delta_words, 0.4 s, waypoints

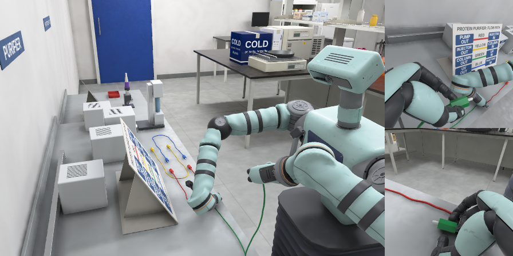R 63 731 977, -30 75 59, 90 1 44, 13, tips 14 21 90, 14 57 91, 5 37 60. L 175 410 673, 17 53 83, 95 -30 0, 4, tips 14 -27 104, 14 -49 106, 5 -38 54. Base. Camera 1582, 0 39 92, 100 -1 0

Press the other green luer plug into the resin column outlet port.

R right 3 down 4 away 3 ccw 8 close 11t501508498i501492498m500500495 L left 1 away 1 close 3t501495499i501505498m500500501 B500500500
